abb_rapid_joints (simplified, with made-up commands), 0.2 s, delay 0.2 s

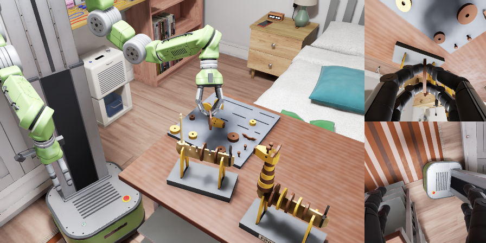R joints 2 -35 95 28 135 127 -47, 387 -194 93, -23 0 -97, -97 1 23, 126, tips 18 -74 147, 18 74 147, -18 74 147, -18 -74 147. L joints 24 4 42 68 69 -120 -104, 586 316 185, 42 -34 -84, 61 79 -1, 0, tips 19 6 146, 18 -9 146, -18 -8 146, -18 7 145. Torso joints 800. Base. Camera 1234 -314 855, -62 48 -62, 63 77 -3
T_ROB_R: MoveAbsJ [2.0,-34.6,94.8,28.0,135.2,127.1,-46.9], v10, fine, tool0;
T_ROB_R: g_MoveTo 126.1;
T_ROB_R: Set_thumb [18.4,-73.9,146.6];
T_ROB_R: Set_index [18.4,73.7,146.7];
T_ROB_R: Set_middle [-18.4,73.7,146.7];
T_ROB_R: Set_ring [-18.4,-73.7,146.6];
T_ROB_L: MoveAbsJ [24.5,3.6,41.9,68.3,68.9,-119.7,-103.5], v10, fine, tool0;
T_ROB_L: g_MoveTo 0.0;
T_ROB_L: Set_thumb [18.5,6.3,146.4];
T_ROB_L: Set_index [18.4,-8.7,146.4];
T_ROB_L: Set_middle [-18.4,-8.0,145.9];
T_ROB_L: Set_ring [-18.4,7.1,145.3];
Set_torso [800.4];
Set_base [0.0,0.0,0.0];

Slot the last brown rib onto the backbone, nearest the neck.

T_ROB_R: MoveAbsJ [2.0,-34.7,94.8,28.0,135.3,127.1,-46.9], v10, fine, tool0;
T_ROB_R: Set_thumb [18.4,-73.8,146.7];
T_ROB_R: Set_index [18.4,73.6,146.7];
T_ROB_R: Set_middle [-18.4,73.6,146.7];
T_ROB_R: Set_ring [-18.4,-73.2,147.2];
T_ROB_L: MoveAbsJ [18.6,10.5,41.4,61.5,78.4,-123.5,-109.3], v300, fine, tool0;
T_ROB_L: Set_thumb [18.5,-18.6,131.5];
T_ROB_L: Set_index [18.4,25.7,123.8];
T_ROB_L: Set_middle [-18.4,25.0,124.9];
T_ROB_L: Set_ring [-18.4,-23.5,125.8];
Set_base [-0.1,-0.1,0.0];
